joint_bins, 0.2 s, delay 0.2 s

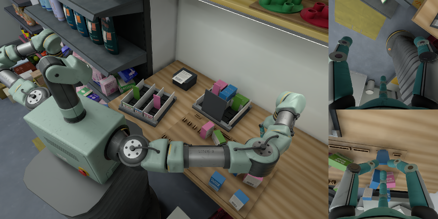R joints 108 69 -110 66 -119 109 -93, 469 -600 148, 0 -1 -100, -60 -80 1, 24, tips 0 -20 147, 17 10 147, -17 10 147. L joints 110 89 -87 136 -122 134 -48, 272 399 205, 0 0 -100, 68 -74 0, 142, tips 0 82 147, 71 -41 147, -71 -41 147. Torso joints 381. Base. Camera -200 -450 929, 57 32 -75, 50 -87 1

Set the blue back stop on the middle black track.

126 128 129 127 129 127 129 43 128 128 128 128 128 128 128 128 128 128 128 128 128 128 128 128 255 128 128 128 128 128 128 128 128 128 128 128 128 128
